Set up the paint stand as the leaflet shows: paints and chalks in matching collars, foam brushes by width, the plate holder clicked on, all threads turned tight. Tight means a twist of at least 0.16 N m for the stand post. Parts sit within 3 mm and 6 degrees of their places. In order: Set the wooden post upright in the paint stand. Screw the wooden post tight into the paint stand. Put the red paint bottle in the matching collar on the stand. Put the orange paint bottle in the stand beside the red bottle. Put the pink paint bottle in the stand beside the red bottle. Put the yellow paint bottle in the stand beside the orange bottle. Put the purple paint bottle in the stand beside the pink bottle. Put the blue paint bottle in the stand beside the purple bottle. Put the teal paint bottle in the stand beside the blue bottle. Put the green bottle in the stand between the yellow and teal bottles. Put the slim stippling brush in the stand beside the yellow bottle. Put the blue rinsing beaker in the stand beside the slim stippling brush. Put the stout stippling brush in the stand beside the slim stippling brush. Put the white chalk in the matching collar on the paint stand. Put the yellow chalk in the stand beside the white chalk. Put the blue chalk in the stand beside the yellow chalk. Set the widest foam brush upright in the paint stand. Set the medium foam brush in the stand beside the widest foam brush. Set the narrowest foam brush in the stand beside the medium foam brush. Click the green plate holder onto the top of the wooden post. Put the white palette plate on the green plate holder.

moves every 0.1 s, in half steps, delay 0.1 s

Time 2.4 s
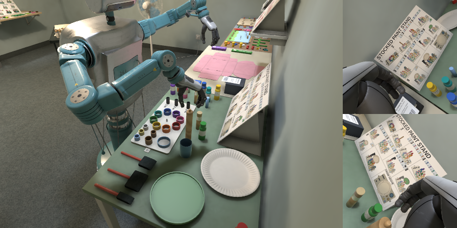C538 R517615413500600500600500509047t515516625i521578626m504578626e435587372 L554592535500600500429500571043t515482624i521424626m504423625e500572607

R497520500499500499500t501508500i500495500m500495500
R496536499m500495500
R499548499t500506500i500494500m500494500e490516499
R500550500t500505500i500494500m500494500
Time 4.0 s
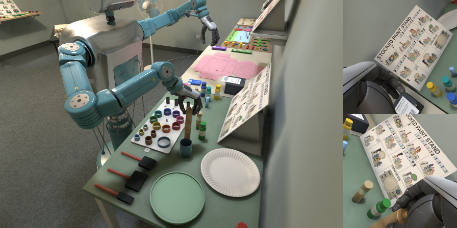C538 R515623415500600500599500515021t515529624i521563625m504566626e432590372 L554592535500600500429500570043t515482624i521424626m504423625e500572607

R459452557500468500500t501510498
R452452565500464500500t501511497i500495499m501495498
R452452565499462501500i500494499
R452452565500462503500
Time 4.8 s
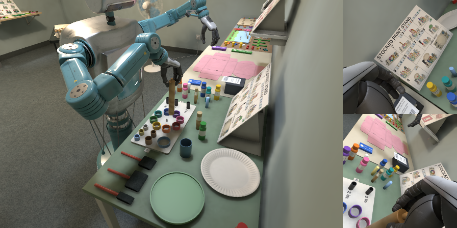C538 R496603442501600499577500564020t515530624i521563625m504566626e437581373 L554592535500600500429500570043t515482624i521424626m504423625e500572607

R470538540501464501500
R484560523501468501500
R496560507501476501500
R500548500500484500500
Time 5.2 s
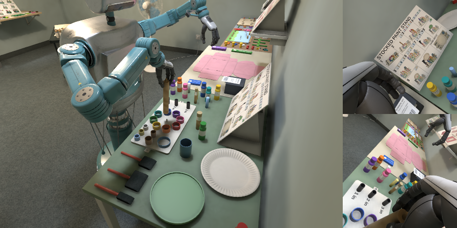C538 R492612448501600500561500579020t515530624i521563625m504566625e438586374 L554592535500600500429500570043t515482624i521424626m504423625e500572607

R501532499
R500514500500498500500
R500504500
hold
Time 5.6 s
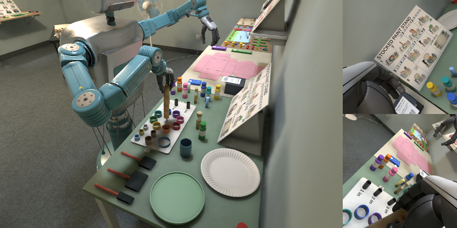C538 R492617448500600500557500582020t515530624i521563625m504566625e437591374 L554592535500600500429500570043t515482624i521424626m504423625e500572607

hold
R501504499
R504508498
R504508498
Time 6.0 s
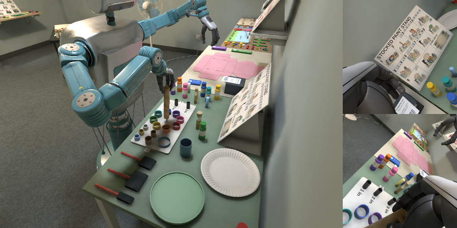C538 R492619448500600500557500582020t515530624i521563625m504566625e437592374 L554592535500600500429500570043t515482624i521424626m504423625e500572607

R503506500
hold
hold
hold
R500500500501500501500
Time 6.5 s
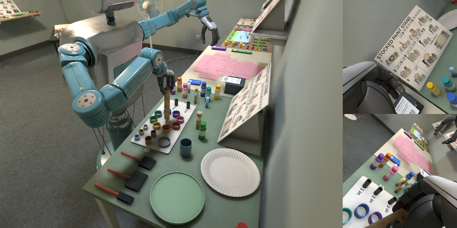C538 R493619448500600500557500582020t515530624i521563625m504566625e437592374 L554592535500600500429500570043t515482624i521424626m504423625e500572607

hold
R501508499
R500514500
R497516500
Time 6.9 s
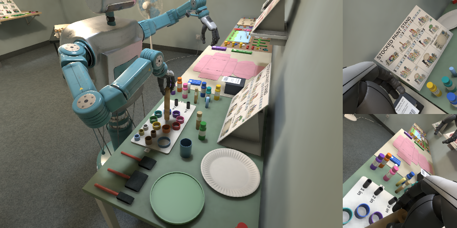C538 R493621448500600500557500582020t515530624i521563625m504566625e436593374 L554592535500600500429500570043t515482624i521424626m504423625e500572607

R497514500
R497512500
R496510502
hold
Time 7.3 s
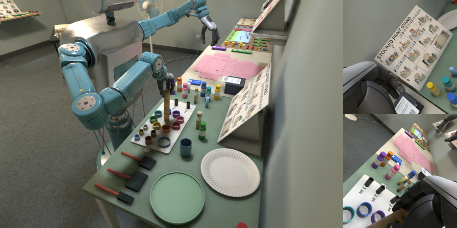C538 R492623448500600500557500582020t517529624i521564625m505565625e435594374 L554591535500600500429500570043t515482624i521424626m504423625e500572607

hold
R501502499499516501500t499514496i500493498m500495498
R501502499499534501500t499519494i499490497m500493497
R501504499500560500500t500519494
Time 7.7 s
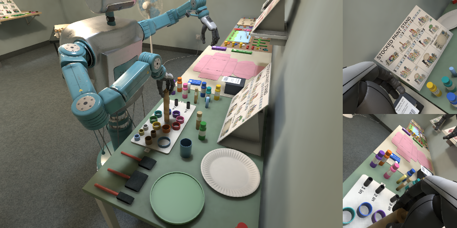C538 R492623448499600500566500575020t515529624i521563625m504565625e435594374 L554592535500600500429500570043t515482624i521424626m504423625e500572607

R501504499500582500500i499489497
R503504497499592501500
R504504498499594501500m500492497
R503504497499594499500
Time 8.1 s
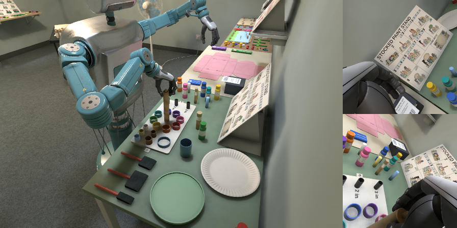C538 R492624448499600500596501530020t515530624i521563625m504565625e438595376 L554592535500600500429500570043t515482624i521424626m504423625e500572607

R503502497499592499500e569488549
R501502496499582501500e566458544
R501502496499566501500e553446534
R498502496497538500500
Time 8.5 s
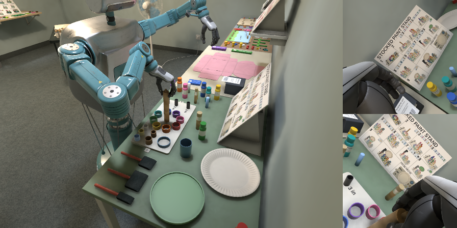C538 R492624448500600501593501463020t515530624i521563625m504565625e454589386 L554592535500600500429500570043t515482624i521424626m504423625e500572607

R498502496
Re500494500
hold
hold
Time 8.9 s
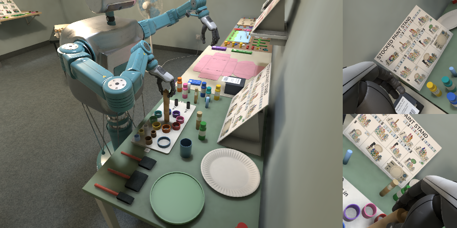C538 R492623448500600500591500458020t516530624i521563625m504565625e455587388 L554592535500600500429500570043t515482624i521424626m504423625e500572607

R498504496499498501500t500514496i499492497m500494498e498492496
R498504496499494501500t500505499i500497499m500498499e496484490
R498504496499482501500t500499500i500501500m500501500e485476481
R498504496501468501500t500499500i500501500m500502500
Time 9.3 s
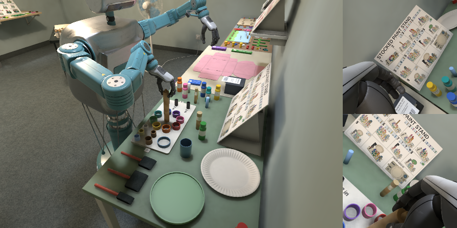C538 R492624448500600500592500461021t516529624i521564625m504565625e455585387 L554592535500600500429500570043t515482624i521424626m504423625e500572607

R497504497501440501500t499499500i500502500m500502500
R497500500501414501500t499499500i500502500m500503500
R497498500500400500500t499495500i500506500m500505500
R499498499501398499500t499494500i500506500
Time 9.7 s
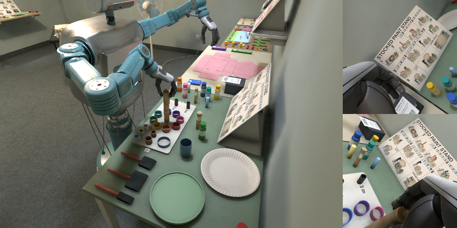C538 R492624448499600499598502518028t516526624i521568625m504569625e442583376 L554592535500600500429500571043t515482624i521424626m504423625e500572607

R499500499503398500500t499496500i500504500
R500498497503400500500
R501498499504400498500
R503498500504400498500
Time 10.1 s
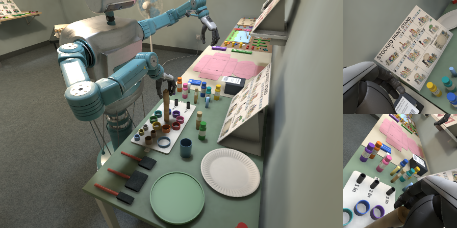C538 R491624448498600499568502573035t515522624i521572625m504572625e435583372 L554592535500600500429500570043t515482624i521424626m504423625e500572607

R503498500501400499500
R501498499501400499500
R500500500501400499500
R500500500500400500500
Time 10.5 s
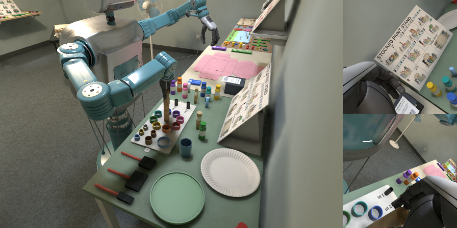C538 R492624447500600500491500600035t515522624i521572625m504572625e444586378 L554592535500600500429500570043t515482624i521424626m504423625e500572607

R500500500500400500500e571494556
R501500499500402500500
R501500499499414499500e555484555
R500500500499432499500
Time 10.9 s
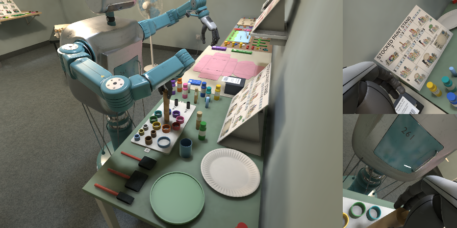C538 R492624447499600501429499571035t515522624i521572625m504572625e458585390 L554592535500600500429500570043t515482624i521424626m504423625e500572607

R500500500497460500500
hold
hold
hold
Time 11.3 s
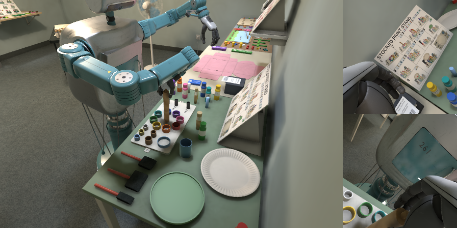C538 R492624447499600500418499557035t515522624i521572625m504572625e461584393 L554592535500600500429500571043t515482624i521424626m504423625e500572607

Rt500504500i500497500m500498501 L500500500
R503500500500502500500t500506500i500495500m500496501
R503500500500504500500t500506500m500495500
R501500499500504500500t500505500i500495500m500494500
R500502500500504500500t500504500i500495500m500494500
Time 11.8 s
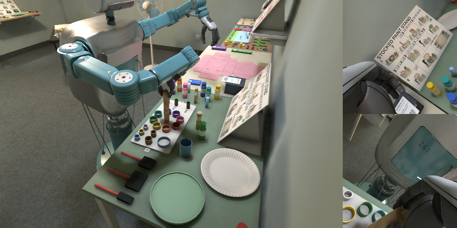C538 R492624447499600500419499559024t515528625i521567625m504567625e461584393 L554592535500600500429500570043t515482624i521424626m504423625e500572607

R500502500500508500500t500499500i499500500m500495500
R500500500500518500500t501506498i499496499m501498499
R500500500501532499500t501515496i499492498m501497498
R500500500501564499500t502521493i500488496m501495497e461502454
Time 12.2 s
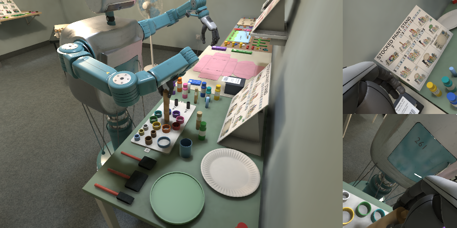C538 R492624447500600500428500569022t515529624i521565625m504565626e458585390 L554592535500600500429500570043t515482624i521424626m504423625e500572607

R499500499500594500500t502519494m500494497
R499500499500608500500t502519494i499487496m500493497
R497500500501610499500e421494438
R500500500501610499500
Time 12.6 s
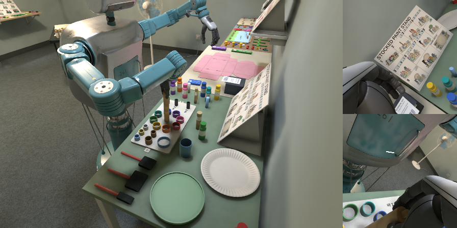C538 R492624447500600499494501600020t514530624i521565625m504565625e444585377 L554592535500600500429500571043t515482624i521424626m504423625e500572607

R500500500503606500500
R500500500503600500500
R499500501501596499500
R499500501500594500500
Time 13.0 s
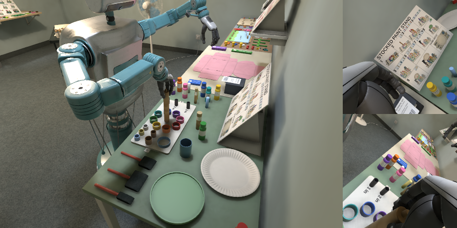C538 R492624448500600500564500577020t515530624i521565625m504565625e434581371 L554592535500600500429500570043t515482624i521424626m504423625e500572607

R499500501500594500500
R500500500500598500500
R500500500500604500500
R501500501499610499500
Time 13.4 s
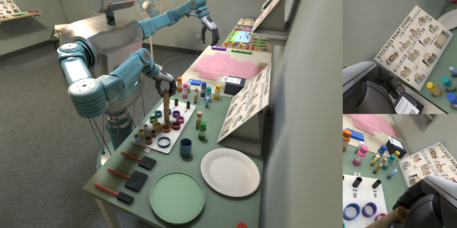C538 R492624448500600501597500525020t515530624i521566625m504565625e437581373 L554592535500600500429500570043t515482624i521424626m504423625e500572607

R501500501499612499500e598496574
R501500501497608500500e595460586
R500500500497594500500e575436578
R500500500497572500500e551442563
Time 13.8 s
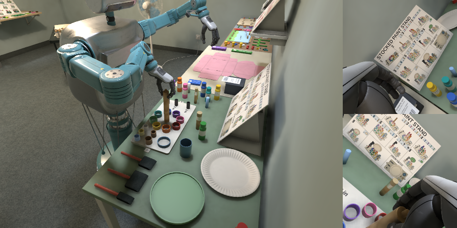C538 R492624448501600501586500449020t514530624i521565625m504565625e455579387 L554592535500600500429500570043t515482624i521424626m504423625e501572607

R500500497497538500500
hold
R499500499499502501500
hold
